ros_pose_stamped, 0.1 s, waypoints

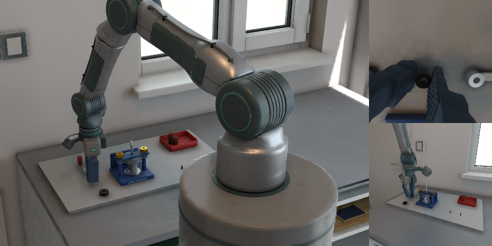R 628 164 38, 4 -1 -100, 97 -23 4, 16. Base. Camera -915 680 977, 80 -43 -43, -47 -88 1
pose: {position: {x: 0.6280, y: 0.1643, z: 0.0379}, orientation: {x: 0.785, y: 0.619, z: 0.015, w: 0.015}}
gripper: {position: 0.0163}
base: {forward: 0.0000, left: 0.0000, turn_left: 0.000}

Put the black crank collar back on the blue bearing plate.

pose: {position: {x: 0.6271, y: 0.1602, z: 0.0600}, orientation: {x: 0.785, y: 0.619, z: 0.014, w: 0.014}}
gripper: {position: 0.0083}
base: {forward: 0.0002, left: 0.0001, turn_left: 0.000}
